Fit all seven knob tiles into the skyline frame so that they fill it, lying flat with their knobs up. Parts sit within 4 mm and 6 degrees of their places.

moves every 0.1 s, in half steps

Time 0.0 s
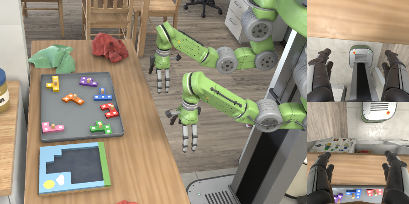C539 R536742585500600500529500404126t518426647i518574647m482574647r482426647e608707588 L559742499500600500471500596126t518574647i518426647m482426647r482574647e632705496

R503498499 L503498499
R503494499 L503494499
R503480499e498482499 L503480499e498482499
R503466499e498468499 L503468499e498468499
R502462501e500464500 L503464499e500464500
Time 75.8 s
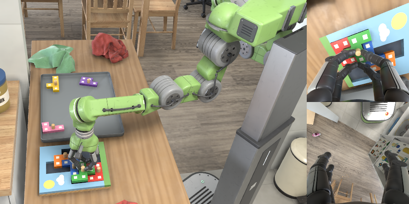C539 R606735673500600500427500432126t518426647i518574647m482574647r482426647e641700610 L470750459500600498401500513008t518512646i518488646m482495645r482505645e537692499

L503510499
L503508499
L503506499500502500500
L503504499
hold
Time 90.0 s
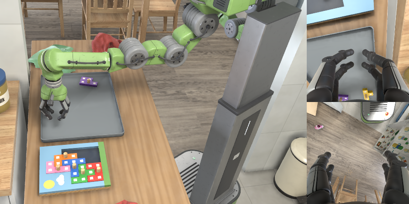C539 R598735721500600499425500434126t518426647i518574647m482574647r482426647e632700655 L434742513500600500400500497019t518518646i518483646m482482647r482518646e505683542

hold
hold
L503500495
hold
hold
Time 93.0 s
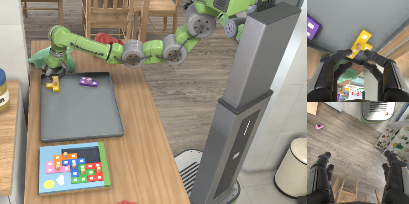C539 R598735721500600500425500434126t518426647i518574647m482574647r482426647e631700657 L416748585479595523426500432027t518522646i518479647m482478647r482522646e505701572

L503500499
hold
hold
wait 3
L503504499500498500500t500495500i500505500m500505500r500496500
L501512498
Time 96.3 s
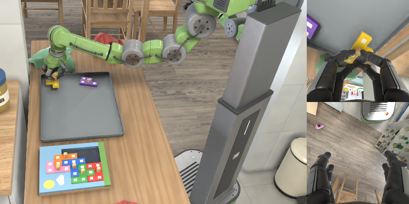C539 R598735721500600500425500434126t518426647i518574647m482574647r482426647e631700657 L415748585479595523427501432008t518511646i518488646m482496646r482506646e504701571

L506476494500496500500
L513466475499488502500
L522464453500480500500
L533468424500468500500
L543476402500458500500
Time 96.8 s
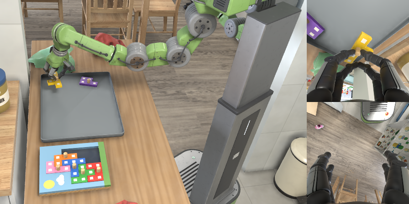C539 R598735721500600500425500434126t518426647i518574647m482574647r482426647e631700657 L420740572474595518442500419008t518511646i518488646m482496646r482506646e509702568

L548486389500454500500e543520465
Re499502502 L552492382500450500500e544516466
L554496380500448500500
L554498380501448498500
L553500377501448498500
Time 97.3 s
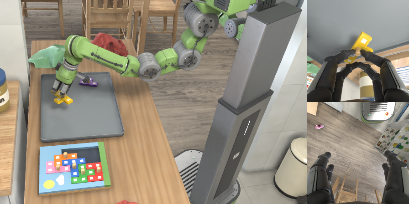C539 R598735721500600500425500434126t518426647i518574647m482574647r482426647e631700657 L433738540468595506485501401008t518511646i518488646m482496646r482506646e521707559

L555500378498448499500
L555500378498448499500
L555498378498448499500
L556500380498448499500
L557500382500448500500
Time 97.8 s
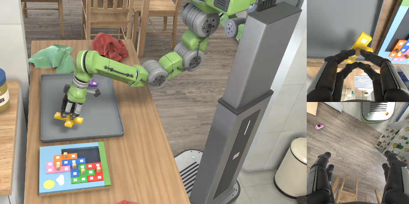C539 R598735721500600500425500434126t518426647i518574647m482574647r482426647e631700657 L448739507470595490532500405008t518511646i518488646m482496646r482506646e527710550

L555500386499450502500
L552500391497454501500
L545504405498460499500
L536506428498468499500
L525510452498478499500
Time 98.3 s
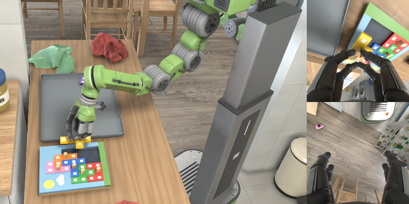C539 R598735721500600500425500434126t518426647i518574647m482574647r482426647e631700657 L459740481475595479564500423008t518511646i518488646m482496646r482506646e529709541

L517510473497488501500
L509508489
L504504498500498500500
hold
hold
hold
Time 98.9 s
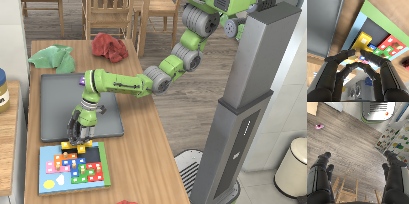C539 R598735721500600500425500434126t518426647i518574647m482574647r482426647e631700657 L460742479476595478567500426008t518511646i518488646m482496646r482506646e530710540

hold
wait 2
L503504499
L503512499500502500500
L503518499
L504522500
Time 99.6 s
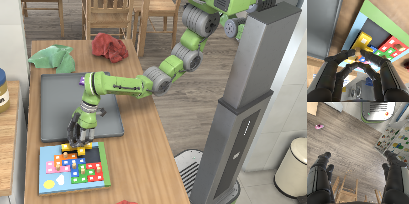C539 R598735721500600500425500434126t518426647i518574647m482574647r482426647e631700657 L460746479476595478567500425008t518511646i518488646m482496646r482506646e530711540

L504520500
L503516499499500502500
L503510499
L503508499
L502508501
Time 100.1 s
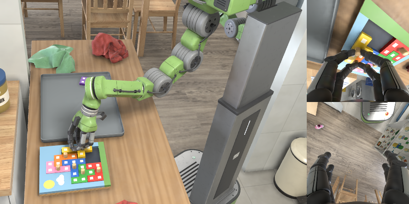C539 R598735721500600500425500434126t518426647i518574647m482574647r482426647e631700657 L460750479476594478567500425008t518511646i518488646m482496646r482506646e531713541

L500510500
L500508500
L500504500
L502500501
hold
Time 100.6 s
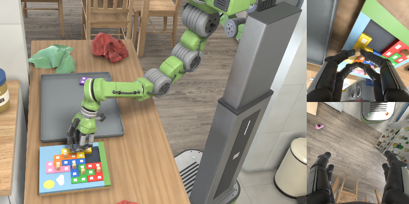C539 R598735721500600500425500434126t518426647i518574647m482574647r482426647e631700657 L460752479476594478567500425008t518511646i518488646m482496646r482506646e531714541

L503498499
hold
Lt500488495i500520491m500519490r500482491
L503500499t500496498i500507497m500507497r500493497
Lt500501500i500499500m500499500r500501500
Lt500501500m500499500r500501500
L503498499t500502500i500498500m500498500r500501500
Lt500502500i500498500r500502500
Lt500506500i500494500m500493500r500507500
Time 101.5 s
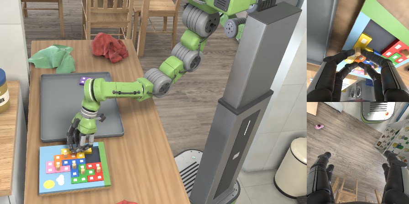C539 R598735721500600500425500434126t518426647i518574647m482574647r482426647e631700657 L460752479476594478567500425013t518514646i518485646m482493647r482509646e531714541

Lt500505500m500489500r500509500
Lt500502500i500497500
L502496501m500493500r500505500
L502488501t500503500i500498500m500493500r500506500
L503478502m500495500
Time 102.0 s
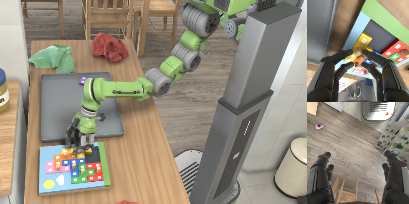C539 R598735721500600500425500434126t518426647i518574647m482574647r482426647e631700657 L460751479476594478567500425022t518518646i518480646m482482647r482518646e531713541

L502466515501502498500
L499460535504504498500
L496466566505508496500
L494476593504510493500
L492486608505512492500
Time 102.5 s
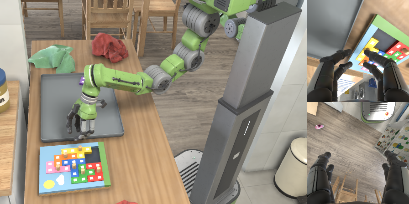C539 R598735721500600500425500434126t518426647i518574647m482574647r482426647e631700657 L459743492477596481563500422027t518522646i518478646m482478647r482522646e531712546

L490492614508514491500
L491498617508514491500
L492500618508514491500
L492500618508514491500
L492500618508514491500
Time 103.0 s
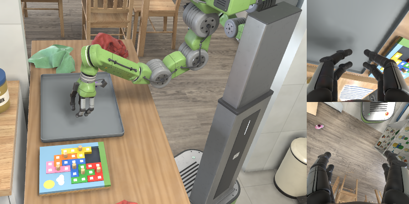C539 R598735721500600500425500434126t518426647i518574647m482574647r482426647e631700657 L456742524483598489552500415027t518522646i518478646m482478647r482522646e531712557

L491500617506514490500
L491500617505514492500
L491500620505514492500
L492502618506512490500
L494502616506512490500
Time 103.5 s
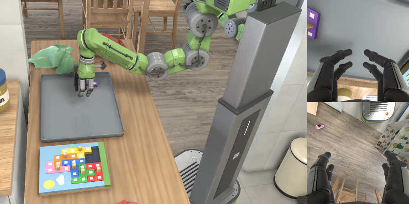C539 R598735721500600500425500434126t518426647i518574647m482574647r482426647e631700657 L453743556491599495542499409027t518522646i518478646m482478647r482522646e529710568

L492502615505514492500
L492506611505514492500
L493510606505512492500
L496514589504510493500
L498520567503508495500
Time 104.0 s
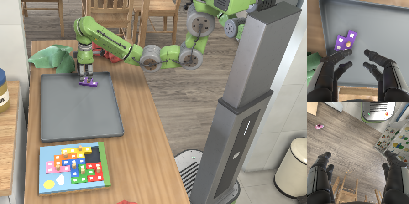C539 R598735721500600500425500434126t518426647i518574647m482574647r482426647e631700657 L451745585499600499531499405027t518522646i518478646m482478647r482522646e524708577

L499522539
L500520519503502499500
L501514506
L503506499
hold
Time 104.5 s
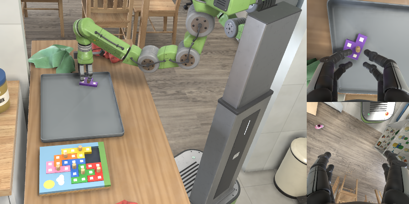C539 R598735721500600500425500434126t518426647i518574647m482574647r482426647e631700657 L450750591500600500529500404027t518522646i518478646m482478647r482522646e523710579

hold
hold
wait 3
L501506498t500495500i500504500m500505500r500495500
L501514498
L501518498i500504500m500505500
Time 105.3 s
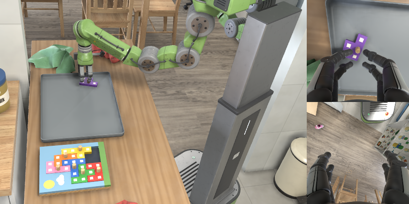C539 R598735721500600500425500434126t518426647i518574647m482574647r482426647e631700657 L450752591500600500529500404021t518518646i518481646m482481647r482519647e523712579

L500518500t500495500i500504500m500505500r500495500
L501516498t500495500i500504500m500505500r500495500
L503510499i500504500m500505500r500495500
Lt500495500i500504500m500506500r500495500
L503500499t500501500i500501500m500506500r500495500
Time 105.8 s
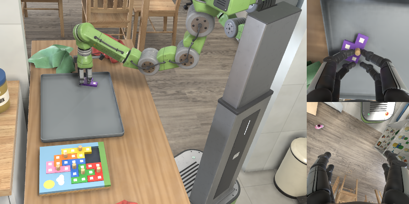C539 R598735721500600500425500434126t518426647i518574647m482574647r482426647e631700657 L450755591500600500529500404012t518513647i518485647m482488647r482512647e523713579

Lt500501500i500499500m500506500r500495500
Lm500506500r500495500
Lr500495500
Lt500495498i500507498m500506497r500495497
Lt500488495i500517493m500516491r500485492
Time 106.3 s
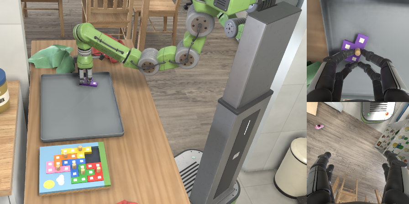C539 R598735721500600500425500434126t518426647i518574647m482574647r482426647e631700657 L450756591500600500529500404012t518513647i518485646m482494647r482507647e523714579

Lt500482492i500526488m500524485r500477486
Lt500482491i500526487m500525485r500476486
L503496499m500524486
L503492499
L503486499t500483492
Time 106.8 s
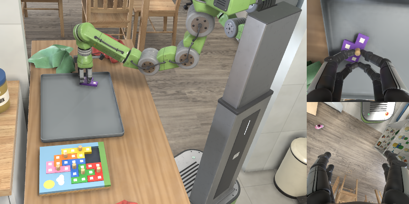C539 R598735721500600500425500434126t518426647i518574647m482574647r482426647e631700657 L450755591500600500529500404008t518511646i518487646m482496646r482506645e523713579

L503478499
L503474499
L503476499
L501482498
L501490498
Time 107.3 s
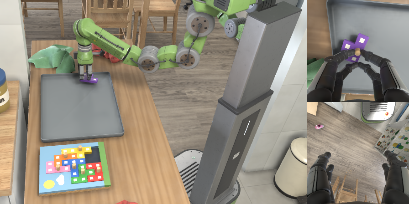C539 R598735721500600500425500434126t518426647i518574647m482574647r482426647e631700657 L450750591500600500529500404008t518511646i518487646m482496646r482506645e523711579

hold
hold
L503488499
L503476495500498500500
L508468476500490500500
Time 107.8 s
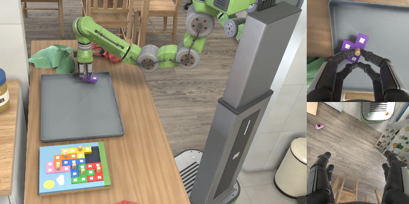C539 R598735721500600500425500434126t518426647i518574647m482574647r482426647e631700657 L450747590500600500529500404008t518511646i518487646m482496646r482506645e523709579

L514464452500480500500
L519468420500466500500
L524476397500456500500
L528484383500448500500
L531490378498446499500
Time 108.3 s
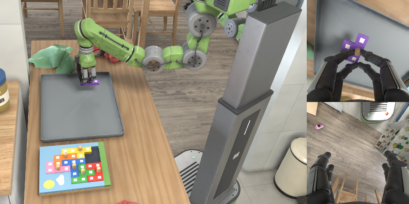C539 R598735721500600500425500434126t518426647i518574647m482574647r482426647e631700657 L455740568499600500559501419008t518511646i518487646m482496646r482506645e527706571

L532496376498446499500
L532498376498444499500
L533498379500444500500
L533498379500444500500
L535498380498446499500
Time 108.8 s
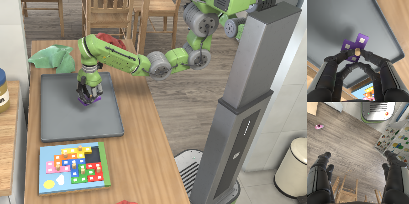C539 R598735721500600500425500434126t518426647i518574647m482574647r482426647e631700657 L463740535499600501591501460008t518511646i518487646m482496646r482506645e531706559

L535498380498446499500
L534498382498444499500
L535498383497444501500
L537500384497446501500
L536500386497446501500
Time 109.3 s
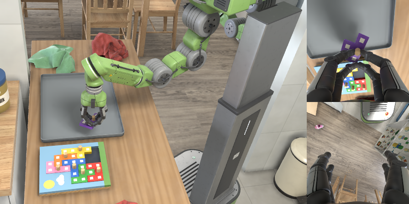C539 R598735721500600500425500434126t518426647i518574647m482574647r482426647e631700657 L472740503500600500599500510008t518511646i518487646m482496646r482506645e530706545

L534500389497448501500
L531500394497450501500
L526504413497458501500
L521506433497466501500
L515508457497478501500
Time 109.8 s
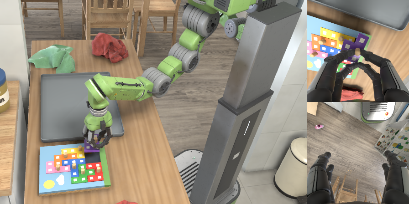C539 R598735721500600500425500434126t518426647i518574647m482574647r482426647e631700657 L480742477501600500586500551008t518511646i518487646m482496646r482506645e528706530

L509510478497488501500
L505508492
L504504498
L502500501
L502500501
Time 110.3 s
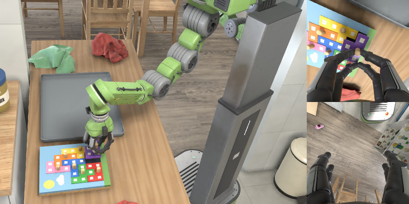C539 R598735721500600500425500434126t518426647i518574647m482574647r482426647e631700657 L481744474501600499583500555008t518511646i518487646m482496646r482506645e529707529

hold
hold
hold
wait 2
L502504501502498501500
L502512501
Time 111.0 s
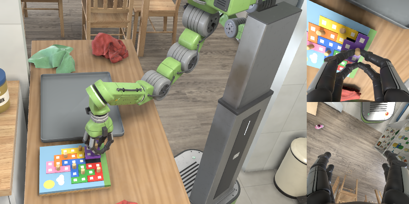C539 R598735721500600500425500434126t518426647i518574647m482574647r482426647e631700657 L481745474500600499583500556008t518511646i518487646m482496646r482506645e529708529

L503518502
L503520502
L502520501
L502514501
L502512501
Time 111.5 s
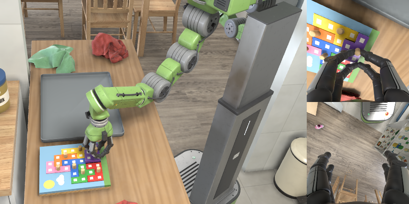C539 R598735721500600500425500434126t518426647i518574647m482574647r482426647e631700657 L480750474500600499583500556008t518511646i518487646m482496646r482506645e529710529

L503510502
L503508499
L503508499
L503508499
L503506502
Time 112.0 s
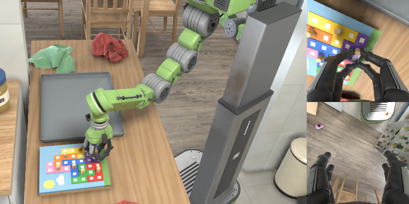C539 R598735721500600500425500434126t518426647i518574647m482574647r482426647e631700657 L481753474500600499583500556008t518511646i518487646m482496646r482506645e530712530

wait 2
L503498499
hold
Lt500487494i500519491m500518490r500482490
Lt500496498i500507497m500506497r500494497
L502500501t500501500i500499500m500499500r500501500
Lt500501500i500499500m500499500r500501500
L502498501t500502500i500498500m500499500r500502500
Lt500502500i500498500m500498500r500502500
Lt500505500i500495500m500494500r500506500
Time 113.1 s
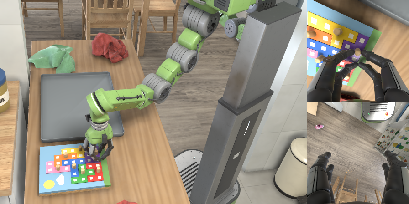C539 R598735721500600500425500434126t518426647i518574647m482574647r482426647e631700657 L481753474500600499583500556014t518514646i518484646m482493646r482509646e530712530

L503498499t500505500i500495500m500490500r500508500
Lt500503500i500497500m500490500
L503496499r500506500
L502488501t500506501i500495501m500490501r500509501
L502478501t500511501i500489501m500487501r500513501
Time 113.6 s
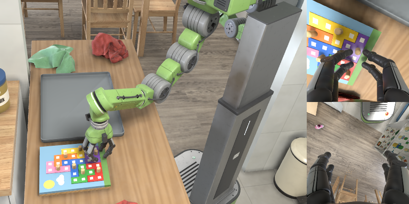C539 R598735721500600500425500434126t518426647i518574647m482574647r482426647e631700657 L480752474500600499583500556026t518521647i518479647m482480646r482520646e530712530

L503462502t500511500i500490500m500488500r500512500
L501446506r500508500
L496430521m500496500r500504500
L490420539t500501500
L484430563i500499500
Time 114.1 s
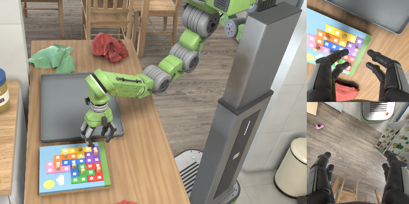C539 R598735721500600500425500434126t518426647i518574647m482574647r482426647e631700657 L479735480500600499583501556044t518530646i518470646m482470647r482530647e529703531

L479444583
L476462591
L477478587
L481490573
L485496554
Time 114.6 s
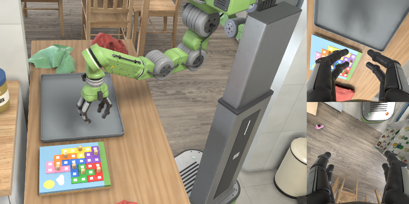C539 R598735721500600500425500434126t518426647i518574647m482574647r482426647e631700657 L472728502500600499583501556044t518530647i518470646m482470647r482530647e530694544

L493498534
L498500518
L500500507
L501498503
hold
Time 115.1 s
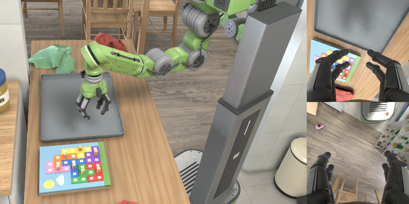C539 R598735721500600500425500434126t518426647i518574647m482574647r482426647e631700657 L471728505500600499583500556044t518530647i518470646m482470647r482530647e530693547

hold
hold
hold
hold
hold
